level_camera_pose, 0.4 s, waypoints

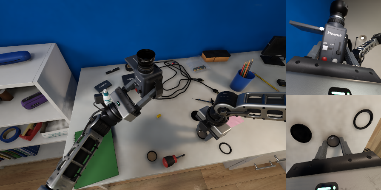R 253 542 243, 0 100 -1, 47 -1 -89, 39. L 12 322 314, 75 -47 47, 53 1 -85, 68. Base. Head 3 50. Camera 557, 0 77 64, 100 0 0
R563636311500600499547499411039 L503581328575453547553501415068 B500500500 E500500

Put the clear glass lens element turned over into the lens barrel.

R555597313500600500562500421033 L503580328575453547553501415057
